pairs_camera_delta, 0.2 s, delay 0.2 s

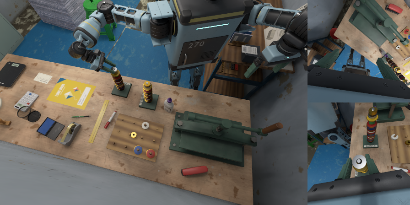R -242 -202 906, 72 32 62, -3 90 -43, 39. L 421 -120 589, 1 42 91, -98 19 -7, 110. Base. Camera 985, -1 -42 -91

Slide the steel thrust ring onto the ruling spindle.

R: position x=+1 y=+8 z=+18 rotation rx=+0.0 ry=-0.1 rz=+0.0 grip=+11 | L: position x=+0 y=+0 z=+0 | base forward=+0 left=+0 turn_left=+0.0
